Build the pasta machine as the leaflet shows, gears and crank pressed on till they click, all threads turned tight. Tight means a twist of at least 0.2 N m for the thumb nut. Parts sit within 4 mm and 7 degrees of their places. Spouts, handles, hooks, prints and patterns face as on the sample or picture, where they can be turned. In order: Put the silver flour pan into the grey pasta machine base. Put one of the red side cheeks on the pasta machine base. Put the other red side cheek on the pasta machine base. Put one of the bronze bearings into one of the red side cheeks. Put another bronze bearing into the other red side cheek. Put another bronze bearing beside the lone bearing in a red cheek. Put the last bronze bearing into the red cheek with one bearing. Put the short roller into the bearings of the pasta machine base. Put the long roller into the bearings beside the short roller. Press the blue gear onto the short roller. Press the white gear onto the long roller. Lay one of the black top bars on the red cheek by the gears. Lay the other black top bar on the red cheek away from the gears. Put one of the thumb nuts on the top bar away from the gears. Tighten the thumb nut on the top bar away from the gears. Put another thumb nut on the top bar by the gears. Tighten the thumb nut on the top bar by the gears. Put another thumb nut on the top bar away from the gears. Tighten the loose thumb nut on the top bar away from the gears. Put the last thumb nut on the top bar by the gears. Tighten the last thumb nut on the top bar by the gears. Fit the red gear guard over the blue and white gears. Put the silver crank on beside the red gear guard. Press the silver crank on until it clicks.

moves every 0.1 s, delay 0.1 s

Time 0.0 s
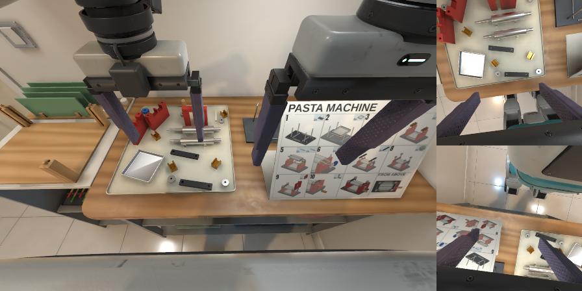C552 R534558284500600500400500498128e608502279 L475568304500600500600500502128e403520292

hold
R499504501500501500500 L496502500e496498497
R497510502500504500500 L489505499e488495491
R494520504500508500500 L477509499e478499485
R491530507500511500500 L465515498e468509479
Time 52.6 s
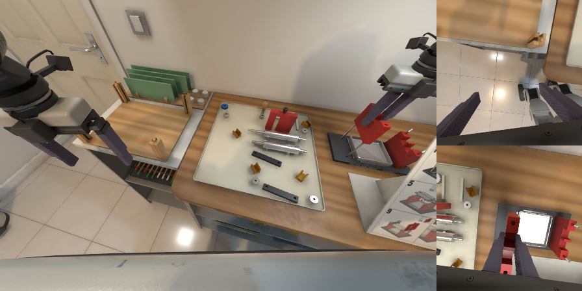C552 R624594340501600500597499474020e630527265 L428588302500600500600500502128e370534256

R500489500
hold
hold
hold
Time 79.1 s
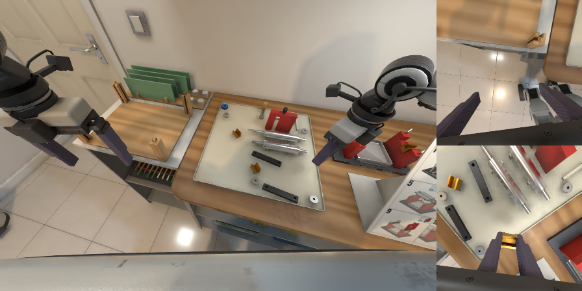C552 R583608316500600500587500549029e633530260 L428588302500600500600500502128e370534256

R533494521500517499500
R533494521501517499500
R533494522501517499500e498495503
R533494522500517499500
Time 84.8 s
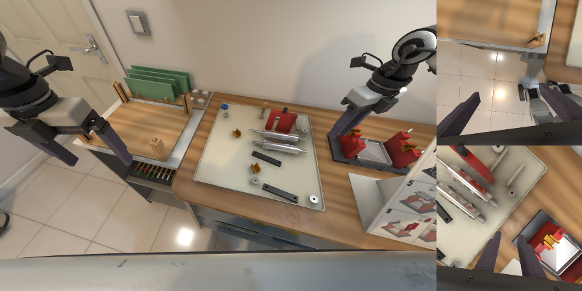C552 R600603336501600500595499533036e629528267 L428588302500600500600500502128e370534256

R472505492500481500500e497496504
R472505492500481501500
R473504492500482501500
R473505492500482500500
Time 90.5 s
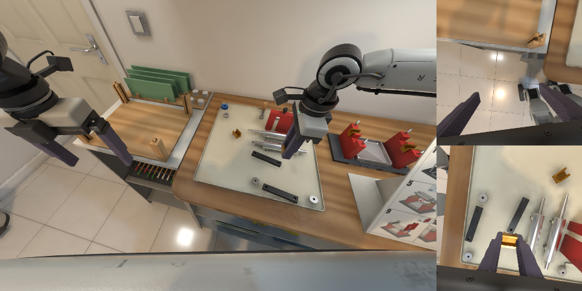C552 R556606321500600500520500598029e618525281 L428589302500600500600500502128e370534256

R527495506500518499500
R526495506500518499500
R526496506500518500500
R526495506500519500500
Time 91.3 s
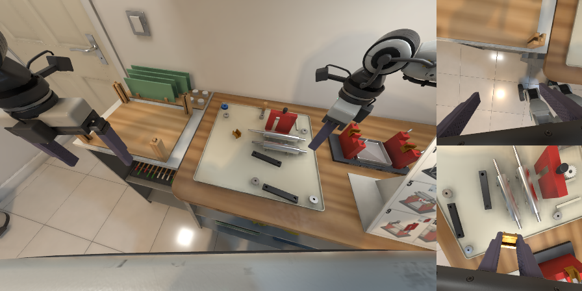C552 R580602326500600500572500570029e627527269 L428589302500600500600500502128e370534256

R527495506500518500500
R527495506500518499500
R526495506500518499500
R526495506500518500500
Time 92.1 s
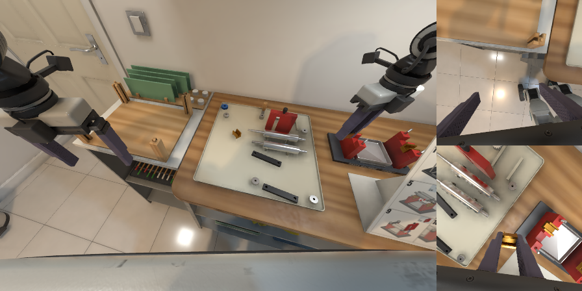C552 R604598331500600500598500521029e631528262 L428589302500600500600500502128e370534256

R526495506501518500500
R526495506501518500500
R526497506500518499500
R525503505500517499500e499497502
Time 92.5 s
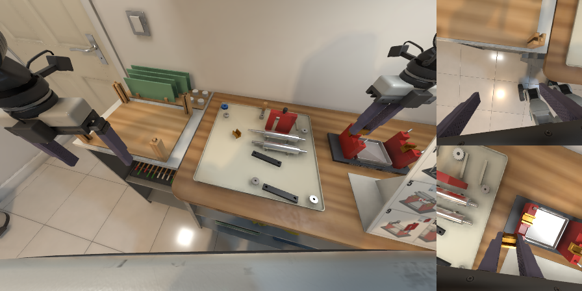C552 R615596334500600500600500492029e632529260 L428589302500600500600500502128e369534256

R522510505500515500500
R514515503501509500500
R505517501
R500510500
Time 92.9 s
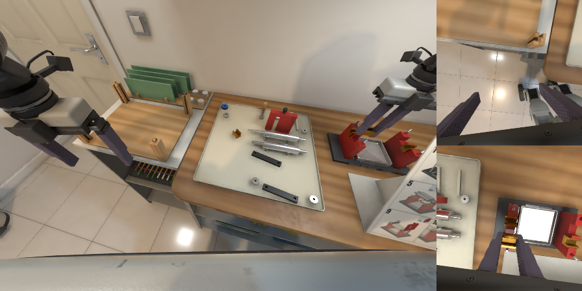C552 R623601336501600500597500474029e632529261 L428589302500600500600500502128e369534256

R499503500500500500500
R500500500
hold
hold
R500501500
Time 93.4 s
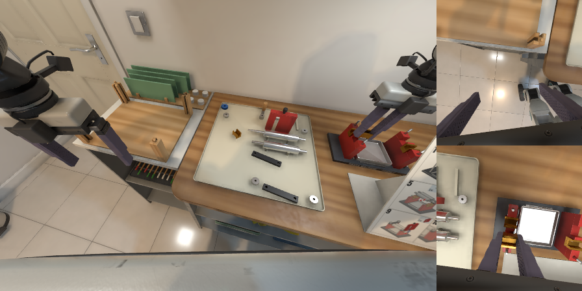C552 R623603336501600500597499474029e632530261 L428589302500600500600500502128e370534256

R500503501
R500506500
R500507500
R500508499
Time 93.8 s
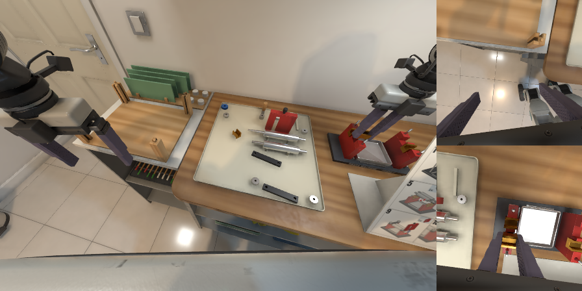C552 R623604336501600500597499474029e632530261 L428589302500600500600500502128e370534256

R500508499
R501512499
R501515498
R502515498
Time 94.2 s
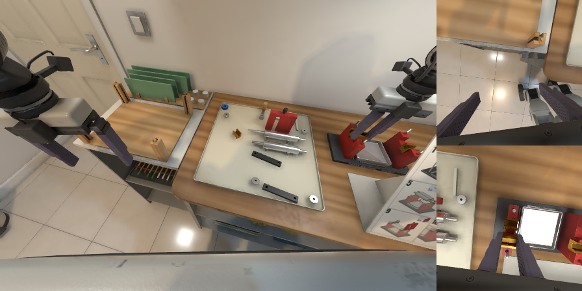C552 R623607336500600501597500474029e632531261 L428589302500600500600500502128e370534256

R502512498
R502512498
R501509498498500500500
hold
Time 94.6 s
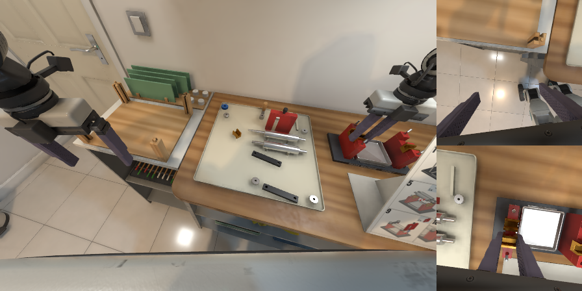C552 R623609336501600501597500474029e632531261 L428589302500600500600500502128e370535256

hold
R501511498
R501514498
R501517497
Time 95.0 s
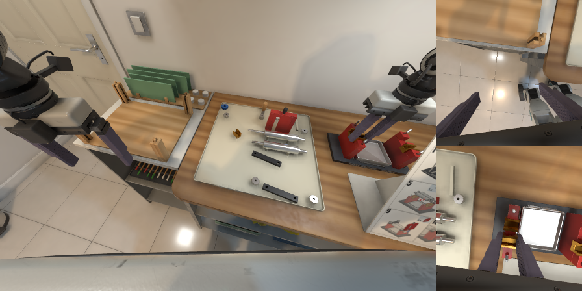C552 R623609336501600501597500474029e632531262 L428589302500600500600500502128e370535256

R501517497
hold
hold
R500506498
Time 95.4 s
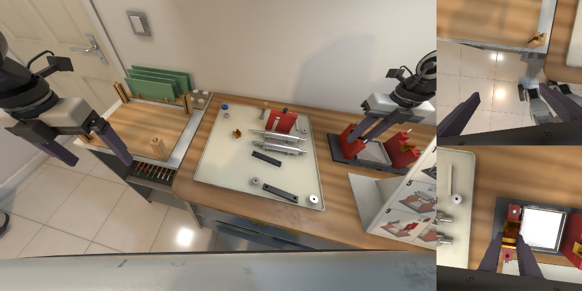C552 R624611336501600501597500474029e632532262 L428589302500600500600500502128e370535256

R500501499499500500511
R500500499
hold
hold
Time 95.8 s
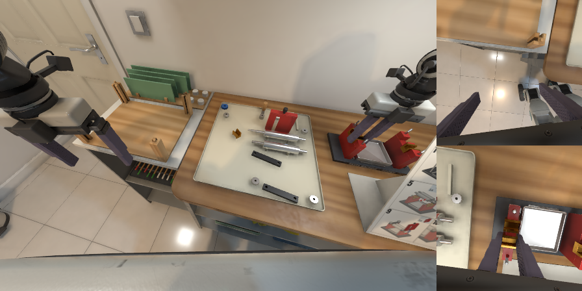C552 R623611336501600500597499474029e632532262 L428589302500600500600500502128e370534256

R500500500
hold
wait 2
R500493500
R499483500
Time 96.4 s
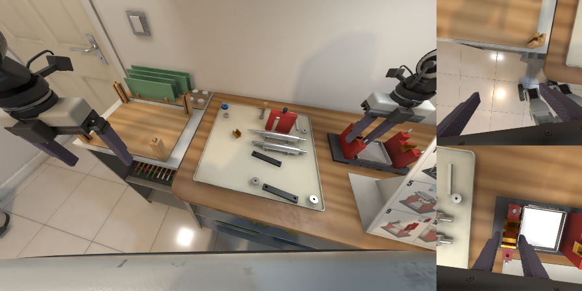C552 R623611336501600500597499474040e632532262 L428589302500600500600500502128e370534256

R496470501500501500500
R490463502500502500505
R474472506500505500500e494487508
R460487509499508500500e490488515
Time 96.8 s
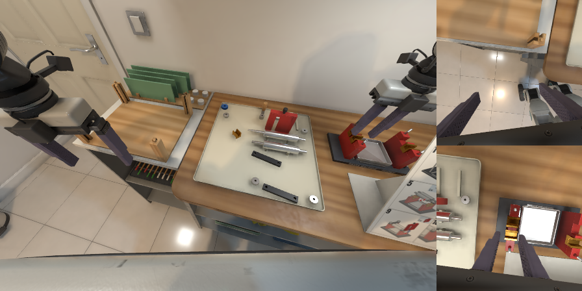C552 R621599336501600500596500473040e632529262 L428589302500600500600500502128e370534256

R453500510499510500500e488492519
R451508510500511501500e486494522
R451511510500510501500e484495523
R451510510500510500500e482498525
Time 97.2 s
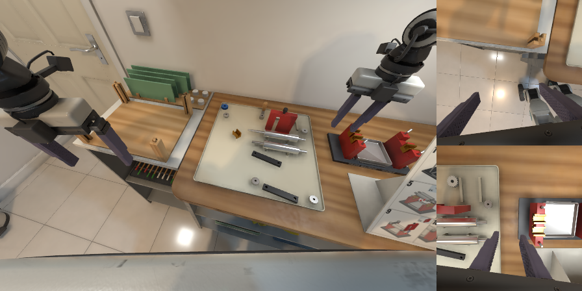C552 R604597340501600500592499461045e626525270 L428589302500600500600500502128e370535256

R451510511500510500500e480498525
R451511511500510501500
R451510511500511501500
R451510511501511501500
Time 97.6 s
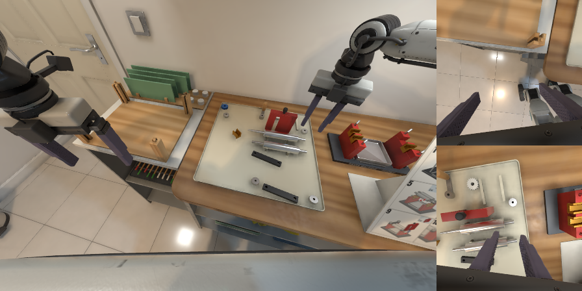C552 R580602345501600499584499446045e617524281 L428589302500600500600500502128e370534256

R451510510501510500500
R452510510500510500500
R451510511500510501500
R451510511501510501500
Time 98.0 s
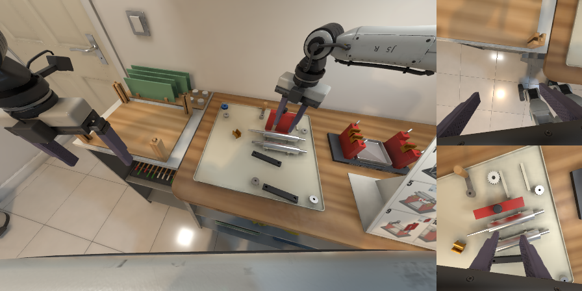C552 R558606349501600499574499433045e604524292 L428589302500600500600500502128e370534256

R451511510500510500500
R452510510500510500500e459505518
R453510510501510500500e458504515
R457509510501509500500
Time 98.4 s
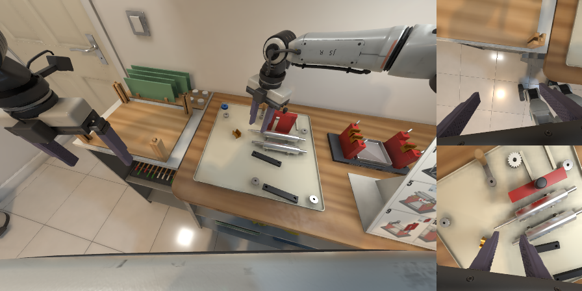C552 R536611354501600499563499422045e587527301 L428589302500600500600500502128e370534256

R467507507500507501500
R479504505501504501500
R491502502
R498500501
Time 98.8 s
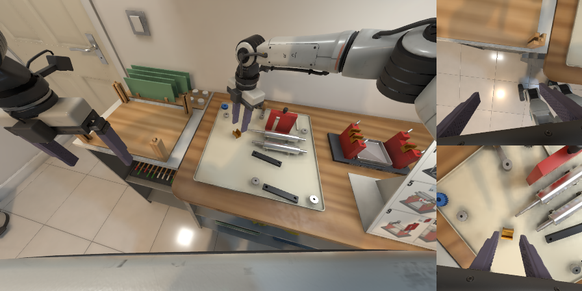C552 R522614357500600500554499416045e573530305 L428589302500600500600500502128e370534256

R500500501500500500500
hold
hold
R501507499
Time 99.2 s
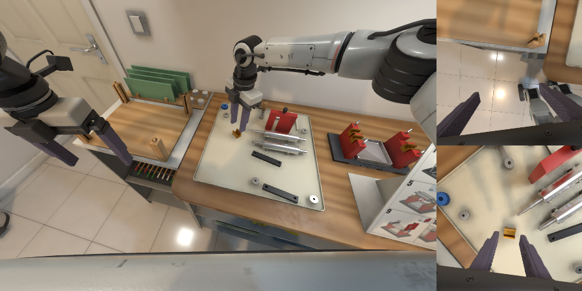C552 R521614358500600500554500416045e572530305 L428588302500600500600500502128e370534256

R501515499
R500523499500501500500
R500526499
R500521500
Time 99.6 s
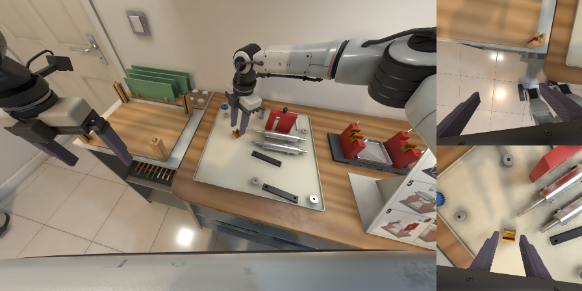C552 R521620357500600500553500415045e572533306 L428588302500600500600500502128e370534256

R500514500
R500506500
R500502500
hold
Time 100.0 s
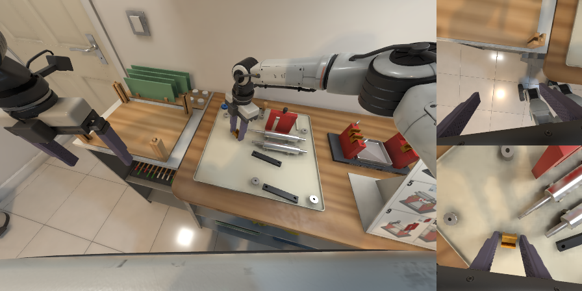C552 R521627357500600500553500415045e571536306 L428588302500600500600500502128e370534256

hold
R500500500500500500460
R500500500500500500460
R500500500500500500460
hold
R500500499500500500472
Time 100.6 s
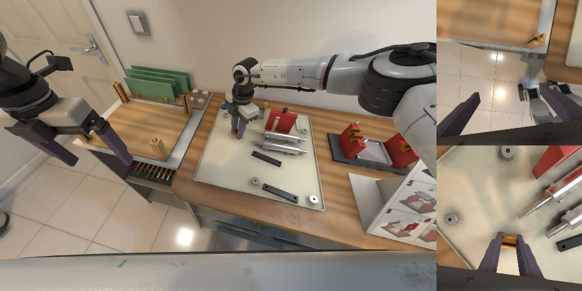C552 R521627357500600500553500415029e571537306 L428588302500600500600500502128e370534256

hold
R500500500
hold
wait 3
R500492500
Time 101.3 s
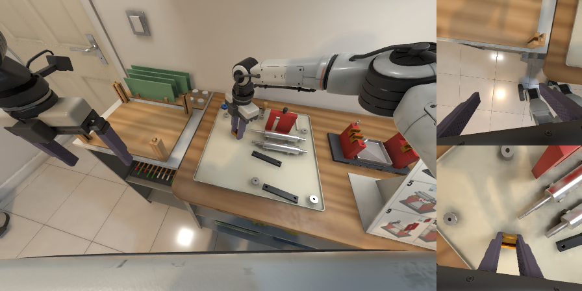C552 R521627357500600500553500415029e571536306 L428588302500600500600500502128e370534256

R502483500
R512473498500498500500
R524469496500496500500
R537477494500494500500
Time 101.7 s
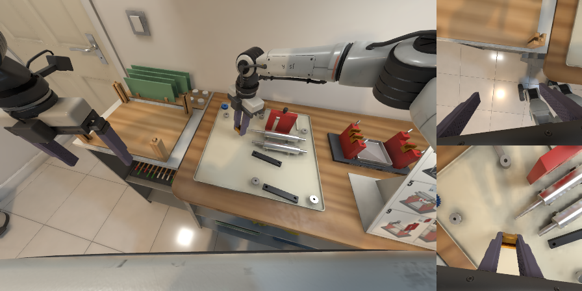C552 R525618356500600500555500416029e574532305 L428589302500600500600500502128e370534256

R547487492499493500500
R552492492499493500500
R553492492500492500500
R552492491500492500500
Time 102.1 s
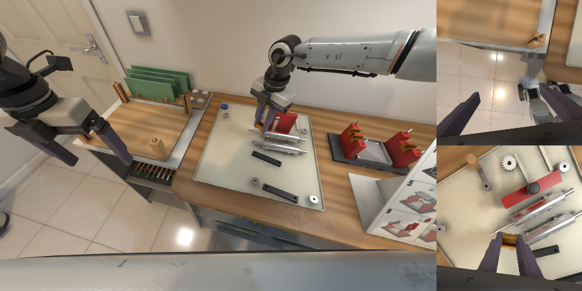C552 R545612353500600500563500423029e592527299 L428589302500600500600500502128e370534256

R552492491499492500500e534494479
R552493491499492499500
R552492491500492499500
R552492492500493500500
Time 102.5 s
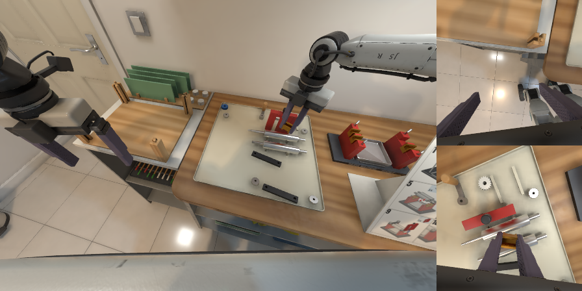C552 R566609350500600500572500430029e608526290 L428589302500600500600500502128e370535256

R552492492500493500500
R551492492500492499500
R551492491500492499500
R552492492500492500500
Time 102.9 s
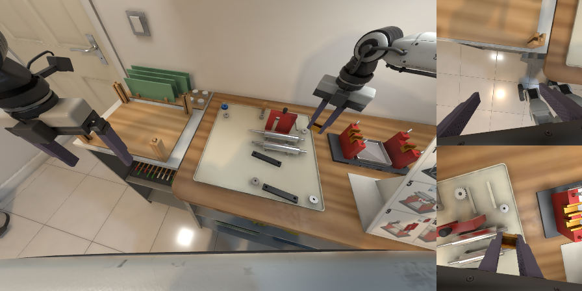C552 R591606346500600500580500440029e620527279 L428589302500600500600500502128e369535256

R552492492500492500500
R552492492500492499500e512499481
R552492491500492499500
R551491492500492499500
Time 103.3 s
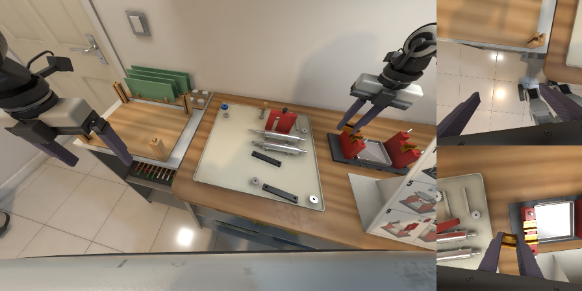C552 R612603342500600500586500449029e627528269 L428589302500600500600500502128e369534256

R552492492500493499500
R552492492500493500500
R552492491500492500500
R552492491500492499500
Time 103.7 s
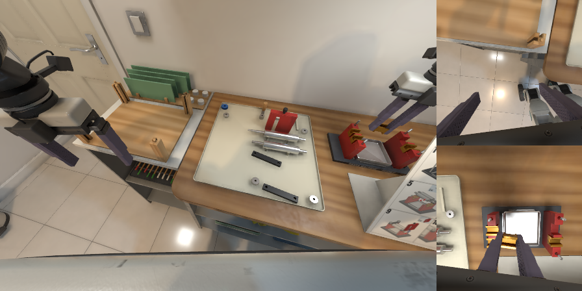C552 R638598338499600500592501461029e631529263 L428589302500600500600500502128e370534256

R551494492500492499500
R548500493500492499500
R542508493500493499500
R526514496500496499500
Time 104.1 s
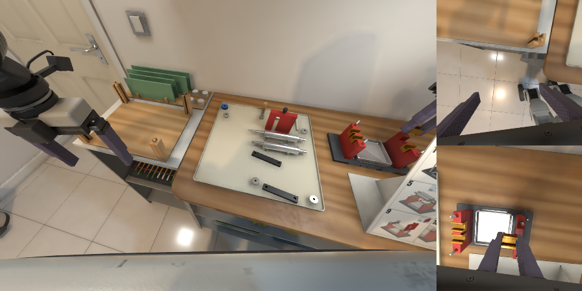C552 R659597334499600500596501472029e630530265 L428589302500600500600500502128e370534256

R510516499
R501510501
hold
hold
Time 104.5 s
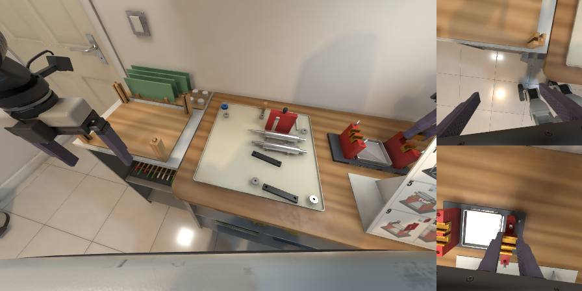C552 R664602334500600500597500474029e629533267 L428589302500600500600500502128e370534256

hold
R500501500
R499503500
R499506500501500499500
R499508500
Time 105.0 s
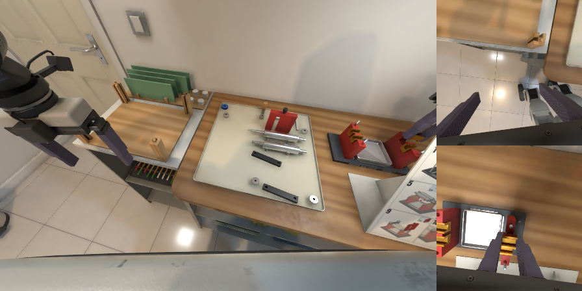C552 R664603334500600500597500474029e629533267 L428589302500600500600500502128e370534256

R500508499500500500500
R501509499
R501511499499500500500
R501514499
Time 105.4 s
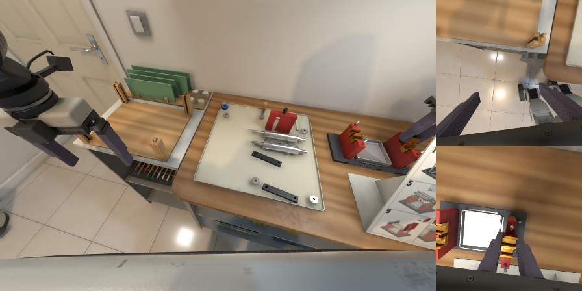C552 R664606334501600501597500474029e630534266 L428589302500600500600500502128e370534256

R501514498
R501513498
hold
hold
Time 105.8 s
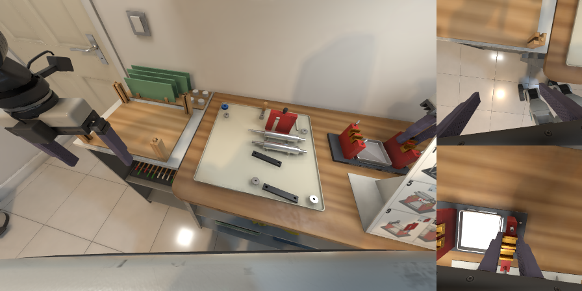C552 R664609334501600501597499474029e630535266 L428589302500600500600500502128e370535256

hold
R501511498
R500514498
R500515498
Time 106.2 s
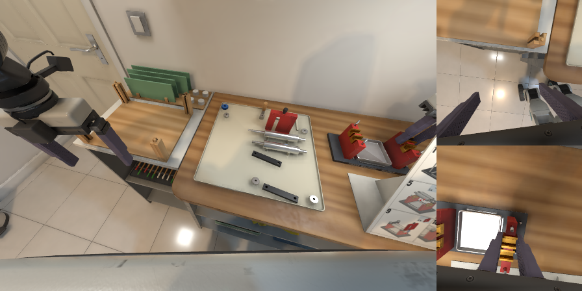C552 R664610334501600501597499474029e630535266 L428589302500600500600500502128e370535256

R501514497
R501512497
hold
hold
R500506499e499497501
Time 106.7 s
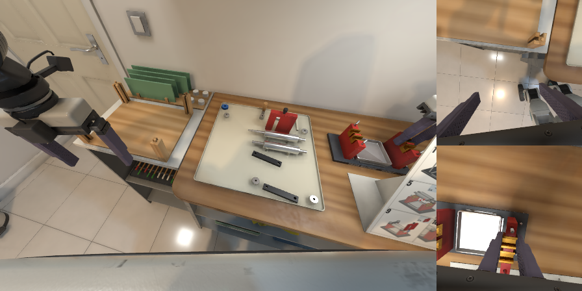C552 R664611334501600501597500474029e631536266 L428589302500600500600500502128e370535256

R500501500498500500511
R500500500
hold
hold
